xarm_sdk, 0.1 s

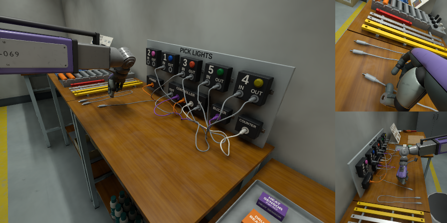R 577 235 57, -27 0 -96, 32 94 -9, 6, tips 17 30 104, 18 66 105, 6 36 86, -8 32 78, -18 32 70. Base. Camera 257 -513 390, 61 64 -46, 74 -67 6
arm.set_servo_cartesian([577.5, 235.4, 57.0, -175.0, -14.6, 160.1])
arm.set_gripper_position(56)
arm.move_thumb(17.1, 29.8, 104.2)
arm.move_index(18.1, 66.0, 105.1)
arm.move_middle(6.3, 36.0, 86.4)
arm.move_ring(-8.4, 31.7, 78.2)
arm.move_little(-17.8, 31.8, 70.2)
base.move(0.0, 0.0, 0.0)

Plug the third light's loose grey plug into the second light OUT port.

arm.set_servo_cartesian([567.9, 246.1, 49.2, -174.7, -15.1, 161.2])
arm.set_gripper_position(54)
arm.move_thumb(16.5, 29.0, 104.3)
arm.move_index(17.6, 65.9, 105.0)
arm.move_middle(6.2, 36.1, 86.2)
arm.move_ring(-8.4, 31.5, 77.6)
arm.move_little(-17.6, 32.0, 70.7)
base.move(0.1, 0.0, 0.0)
